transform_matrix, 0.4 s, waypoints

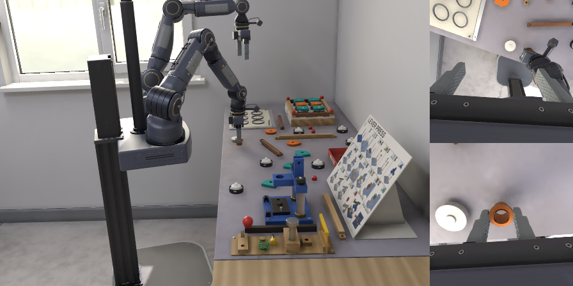R 426 76 46, 1 0 -100, -26 -97 0, 36. L 497 220 411, 0 0 -100, 0 -100 0, 110. Base. Camera -97 -1894 772, 19 92 -34, 97 -22 -5
right matrix: 0.965 -0.262 0.006 0.426 -0.262 -0.965 -0.001 0.076 0.006 -0.001 -1.000 0.046; gripper: 0.036
left matrix: 1.000 0.000 -0.002 0.497 0.000 -1.000 -0.001 0.220 -0.002 0.001 -1.000 0.411; gripper: 0.110
base: 0.000 0.000 0.000

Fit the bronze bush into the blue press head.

right matrix: 0.979 -0.205 0.000 0.451 -0.205 -0.979 -0.005 0.037 0.001 0.005 -1.000 0.094; gripper: 0.026
left matrix: 1.000 0.000 -0.002 0.496 0.000 -1.000 -0.001 0.220 -0.002 0.001 -1.000 0.411
